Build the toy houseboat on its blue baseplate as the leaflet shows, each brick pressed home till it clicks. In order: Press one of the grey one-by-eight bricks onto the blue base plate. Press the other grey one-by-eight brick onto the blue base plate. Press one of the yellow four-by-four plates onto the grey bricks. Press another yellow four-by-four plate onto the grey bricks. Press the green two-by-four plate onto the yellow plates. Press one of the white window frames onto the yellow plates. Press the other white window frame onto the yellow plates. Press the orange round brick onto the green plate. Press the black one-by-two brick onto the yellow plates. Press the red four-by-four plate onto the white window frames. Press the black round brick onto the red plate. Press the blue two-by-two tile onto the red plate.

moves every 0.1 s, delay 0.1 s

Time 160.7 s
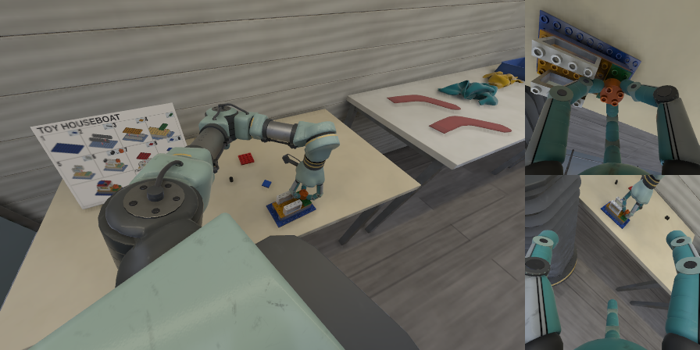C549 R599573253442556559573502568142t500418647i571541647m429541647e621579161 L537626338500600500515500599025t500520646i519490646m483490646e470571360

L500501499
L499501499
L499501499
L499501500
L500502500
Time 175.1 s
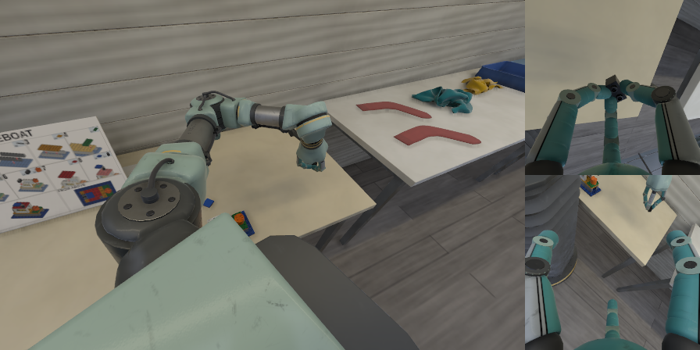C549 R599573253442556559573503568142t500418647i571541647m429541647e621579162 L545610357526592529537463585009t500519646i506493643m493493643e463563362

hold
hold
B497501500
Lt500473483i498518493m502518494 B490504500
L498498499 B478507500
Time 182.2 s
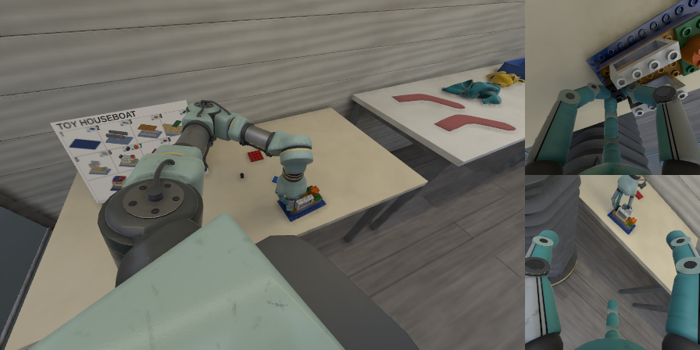C549 R599573254442556559573502568142t500418647i571541647m429541647e621580162 L523630331504600501589496545009t500519645i507493643m493493643e458568361

Lt500494498i496504497m504504497
L498498499t500501500i501501500m499501500
Lt500503499i503500500m497500500
Lt500503499i504499500m497499500
Lt500503499m496499500
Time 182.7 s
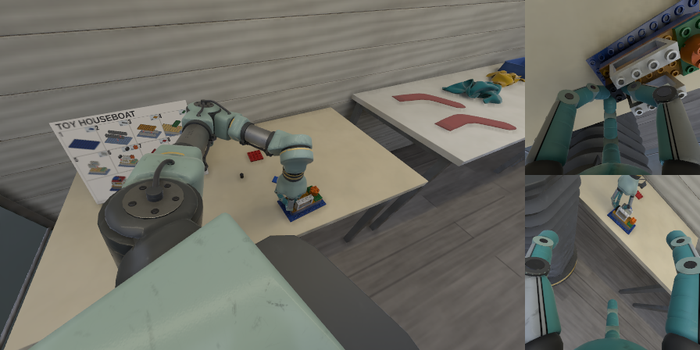C549 R599573253442556559573503569142t500418647i571541647m429541647e621579162 L523629330504600500589496545013t500521646i507492643m493492643e457568361

Lt500502500
Li504499501m496499501
L500498500t500499501i507498502m493498502
L500494500t500499501i508498503m492498503
L499488500t500500501i507498503
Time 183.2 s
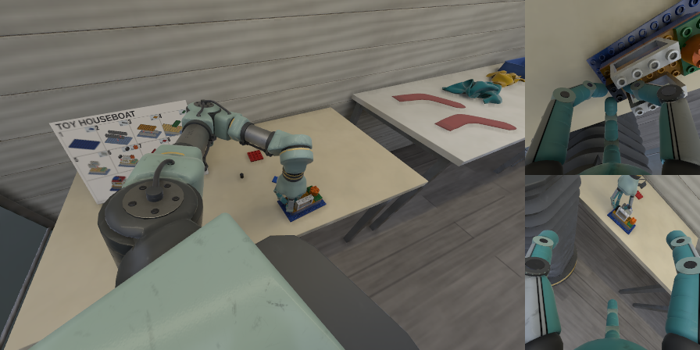C549 R599573253442556559573502568142t500418647i571541647m429541647e621579162 L523629330504600500589496545023t500523646i514490644m486490644e458567361

L499476499m496499502
L498466501500500499500t500504500i506497501m494497501
L495462511503501497500t500513500i512493500m488493500
L490466525507501495500t500520500i518490500m482490500
L483480541513502493500t500518500i516491500m483491500
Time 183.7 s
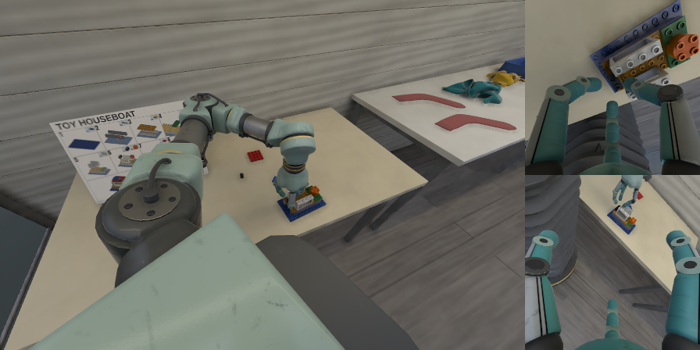C549 R599573253442556559573503568142t500418647i571541647m429541647e621579162 L522618332506600502589494545045t500532647i526485647m474485647e454560361

L478495552517502492500i511494500m489494500
L474505558520503493500
L473509560522503494500
L471508560521503497500
L469506559518502500500
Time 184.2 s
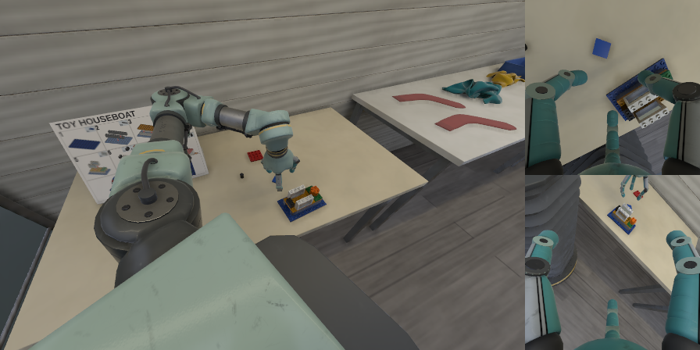C549 R599573253442556559573502568142t500418647i571541647m429541647e621579161 L515617353515596524589476539075t500546647i539477647m461477647e438558358

L467504559508502504500
L466504559498502508500
L466506560489502510500
L467509560483503510500
L468514560480503509500
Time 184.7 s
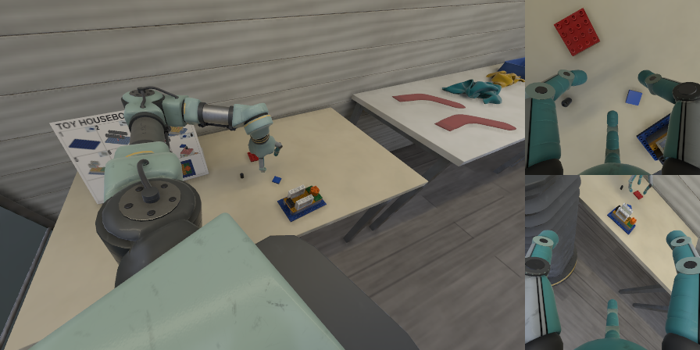C549 R599573253442556559573502568142t500418647i571541647m429541647e622579162 L500620381509595529592481533076t500546647i540477647m460477647e426556353

L471518558479503507500
L476521547481503505500e528504512
L482521535485503503500
L489514519492502502500
hold
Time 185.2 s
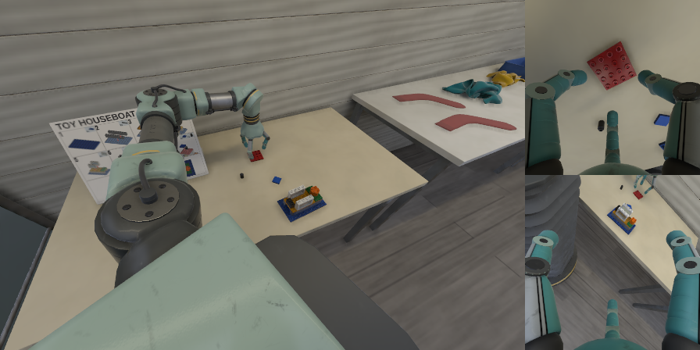C549 R599574253442556559573503568142t500418647i571541647m429541647e621579161 L489629401501600501595499532076t500546647i540477647m460477647e435558356

L498501501
hold
hold
hold
hold
L501506499
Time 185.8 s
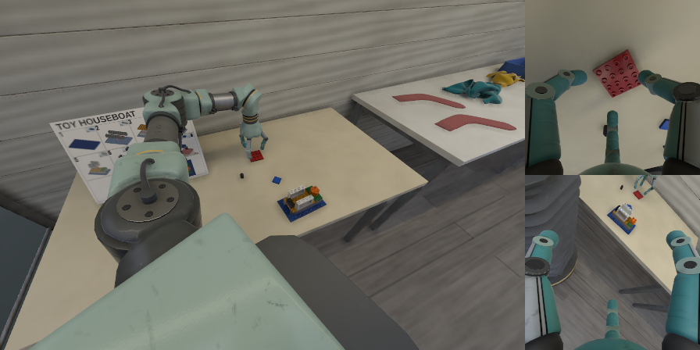C549 R599574253442556559573503568142t500418647i571541647m429541647e621579161 L488631402500600500595500532076t500546647i540477647m460477647e435558357

L501514499500499500500
L501519499
L501519499
L501512500500500500500
hold
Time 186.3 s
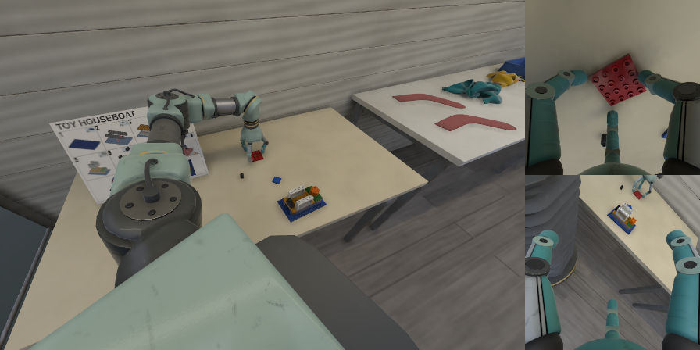C549 R599574253442556559573503568142t500418647i571541647m429541647e621579161 L489638402500600500595500532076t500546647i540477647m460477647e437561357

L499500499
Lt500496500i496502500m504502500
Lt500488500i490506500m510506500
Lt500488500i490506500m510506500
Lt500498499i496502499m504502499
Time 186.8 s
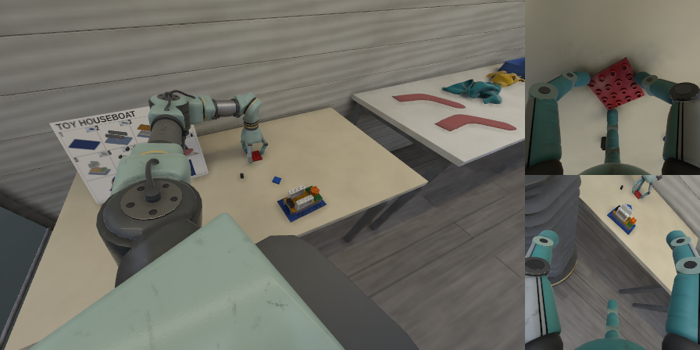C549 R599574253442556559573502568142t500418647i571541647m429541647e621579161 L489638402500600500595500532063t500538647i535480647m465480647e437561357

Lt500498499i494503498m506503498
Lt500499499
Lt500494499i491505498m509504498
L500496499
L500493499
L500487499i490504498m510504498
L500483499t500496499i489504498m510504498
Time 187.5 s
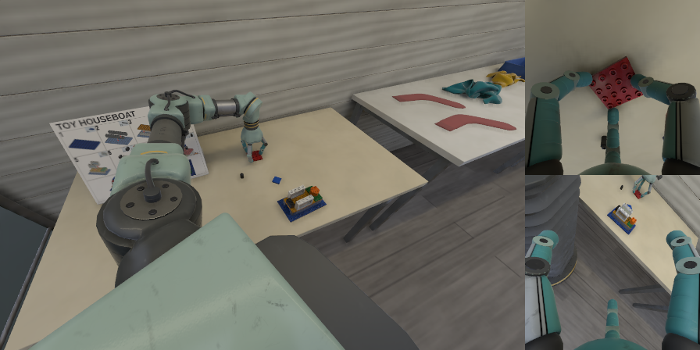C549 R599574253442556559573503568142t500418647i571541647m429541647e621579161 L489637402500600500595500532059t500535646i535482646m466482646e437560357

L500485499i488504498m512504498
Lt500496499i487505497m513505497
Lt500495499i486506497m514505497
Lt500494499i485506496m515506496
Lt500493498i483507495m516506495
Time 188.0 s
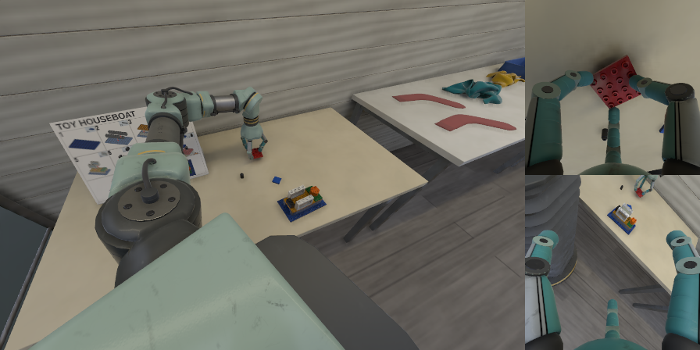C549 R599574253442556559573502568142t500418647i571541647m429541647e621579161 L489633402500600500595500532057t500533645i535483647m466483647e436559357

Lt500492498i482507495m517507495
L503494493502500500500
L510486482507499499500
L518480468512498497500
L526478454516497495500
L531479445517497493500
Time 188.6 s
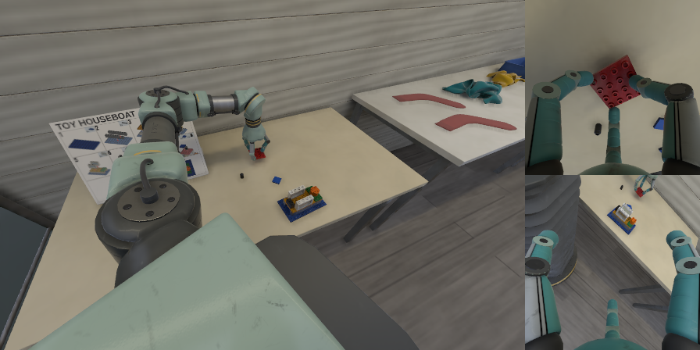C549 R599574253442556559573503569142t500418647i571541647m429541647e621579161 L493629396502600509594496533057t500533646i534483647m466484647e433558355

L533481440517497492500
L534482439515497491500
L534483439511497491500
L534483440504497492500
L534483441496497495500
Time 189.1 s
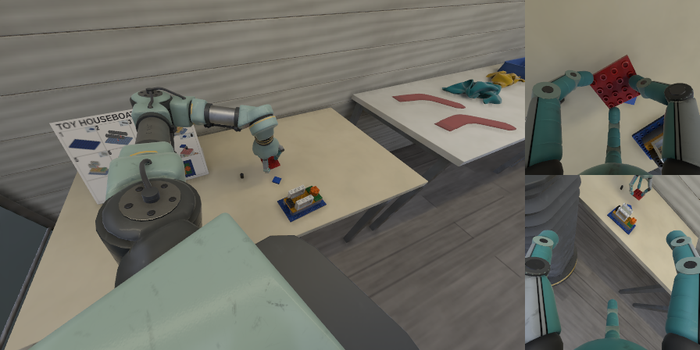C549 R599574253442556559573503569142t500418647i571541647m429541647e621579162 L509621370513594531591476535057t500533646i534483647m466484647e431558355

L534482443489498498500e539498515
L535482444484498501500e549497515
L536484444483498503500
L538487443483497505500
L534497449486497506500
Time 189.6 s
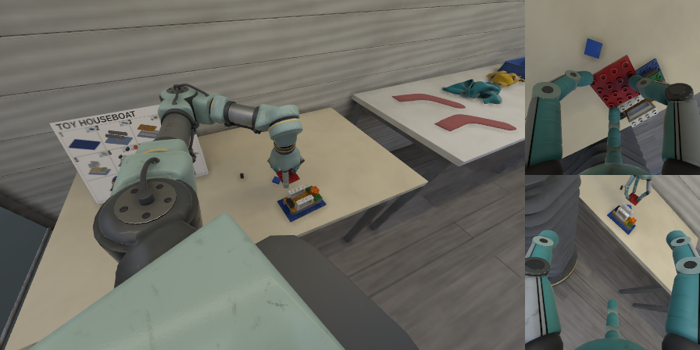C549 R599574253442556559573502569142t500418647i571541647m429541647e621580162 L522615348512598515589482541057t500533646i534483647m466484647e445558360

L527508460489498506500
L517513474493499504500
L508510487496499502500
L502504495
L500500499499500500500
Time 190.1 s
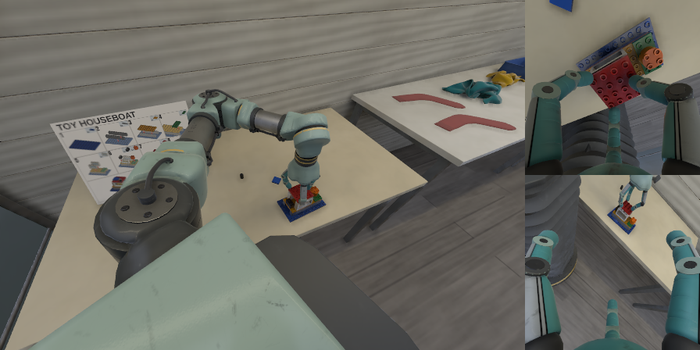C549 R599574253442556559573503569142t500418647i571541647m429541647e621580161 L531618334505600503589494545057t500533646i534483647m466484647e464561362

hold
hold
hold
L500500500
hold
L500501500
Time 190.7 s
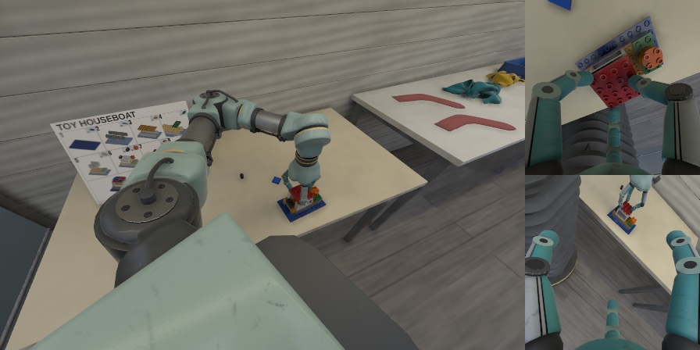C549 R599574253442556559573503568142t500418647i571541647m429541647e621580161 L531618334505600502589494545057t500533646i534483647m466484647e464562362

L499501500
L499502500
L499502500
L499503499
L499506499
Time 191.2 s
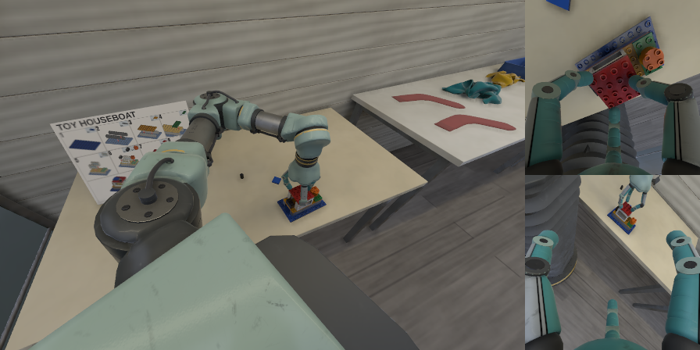C549 R599574253442556559573502568142t500418647i571541647m429541647e621580161 L532619335505600502589494545056t500533646i534483647m466484647e464562362

L499510499
L499513500500501500500
L499516500
L499518500
L499520499
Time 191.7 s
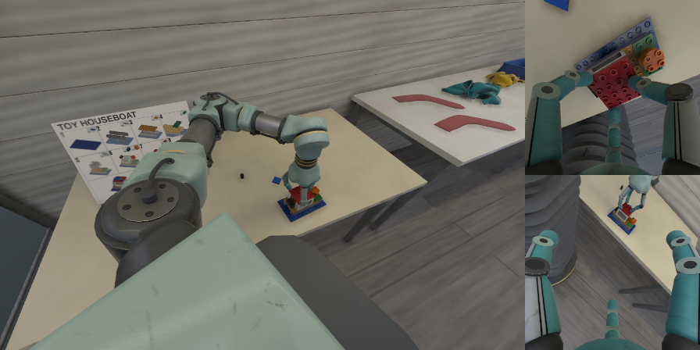C549 R599574254442556559573502568142t500418647i571541647m429541647e621580162 L532621335506600503589493545056t500532645i535482646m466484646e464563362

hold
L498519499
hold
hold
L498508499
L498500499
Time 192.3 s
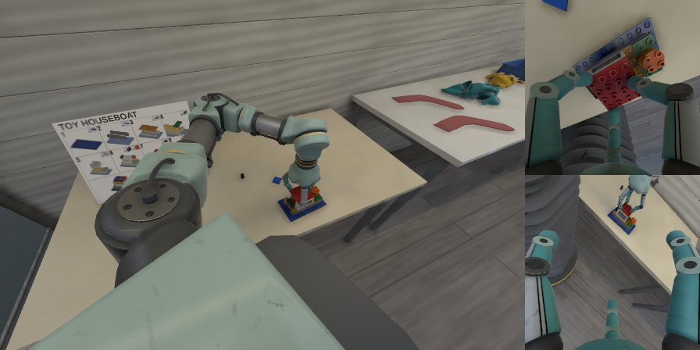C548 R600574254442556559573502568142t500418647i571541647m429541647e622580163 L533621336506600503589493545056t500532645i535482645m466484645e465564363

L498498499
hold
Lt500497499i487505497m513504497
L498499499500500500500t500504500i495501499m505499499
Lt500508501i500497500m499496500
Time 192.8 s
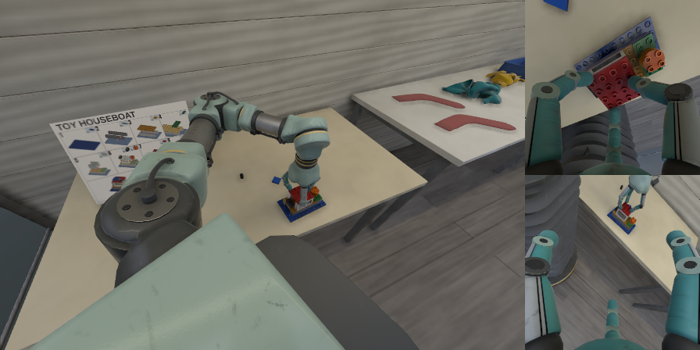C549 R599574253442556559573503569142t500418647i571541647m429541647e621580161 L532620335505600502589494545056t500532645i534483646m466485646e464563362

Lt500509502i501496501m498495501
Lt500508502i501496501m498494501
L499499499t500503500i501497500m499495500
L499495499i501497500m500496500
L498490500t500495500i499499500m500499500
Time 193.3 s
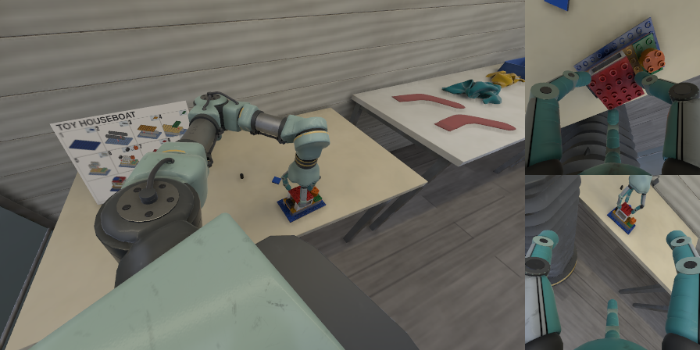C549 R599574253442556559573503568142t500418647i571541647m429541647e621580161 L531620335505600502589494545067t500542647i536480647m464479647e464563362

L493483504501499499500t500488500i499500500
L485481509503497498500t500488500i500501500
L471490518505493496500t500488500m500501500
L457503527508490495500t500496500i498502500m502502500
L447515532510488495500t500497499i492505499m508505499
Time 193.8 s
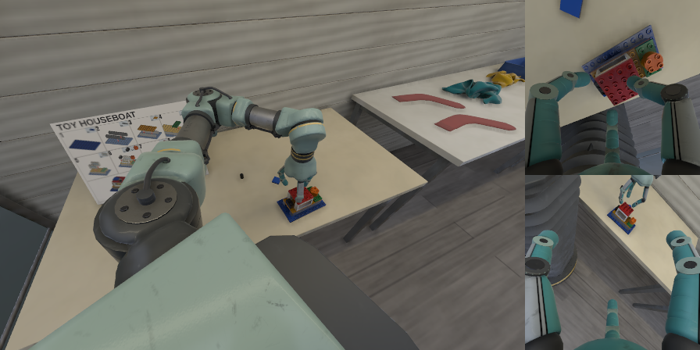C549 R599574253442556559573503568142t500418647i571541647m429541647e621580161 L528615337507600505588491547059t500529647i536479647m464478647e459560362

L444519533511487495500t500497500i497502500m503502500
L443519533509487498500t500495500i492505500m508505500
L443517532505487500500i490506500m510506500
L442514533499488503500t500497500i490506500m510506500
L442511533493488505500t500499500m507504500
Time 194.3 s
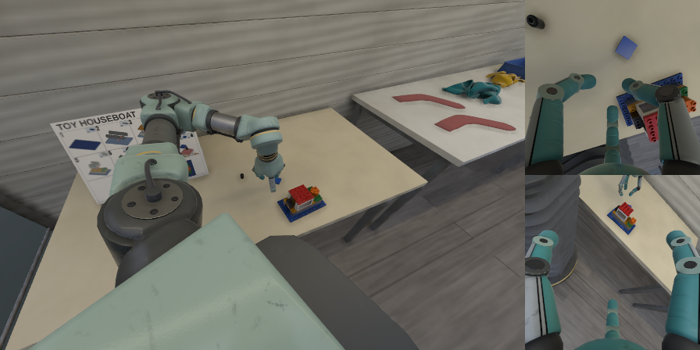C549 R599574253442556559573502568142t500418647i571541647m429541647e621580161 L505623352510598519577480561041t500523646i527485647m472484647e431559355

L442507536488488505500t500494498i495503498m505503498
L446505537486488504500t500499500i497501500m502501500
L457508533488489503500t500499499i497502499m503502499
L470512525490491502500t500496498i492504497m508504497
L484511514t500501500i500500501m499500500
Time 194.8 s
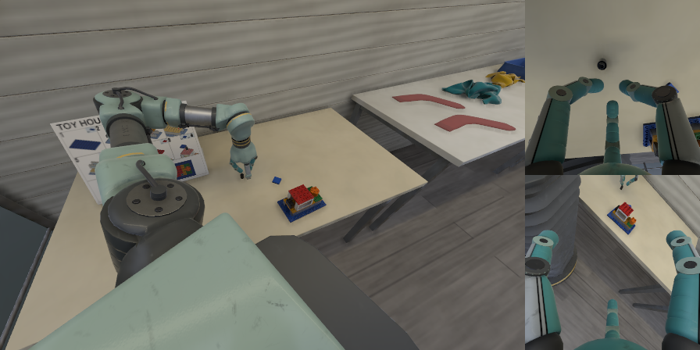C549 R599574253442556559573502568142t500418647i571541647m429541647e622580161 L481627367501600504565496576025t500519645i518490646m481489646e414553345

L493506506t500497500i496502499m503502499
L498501501t500504502i503498502m498499502
L499499499500500500500t500499500i497502499m502501500
Lt500503501i503499501m499499502
Lt500502501m499499501
Li503498501
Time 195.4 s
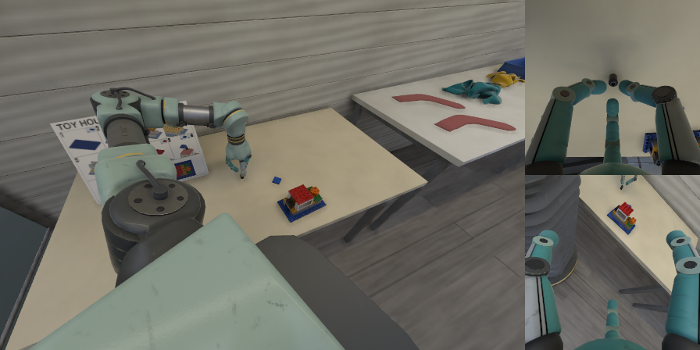C549 R599574253442556559573502568142t500418647i571541647m429541647e621580161 L478630370500600500562500578022t500519646i516491646m483490646e414554345

L500503499
L501511499
L501518499
L500521500
L500517500
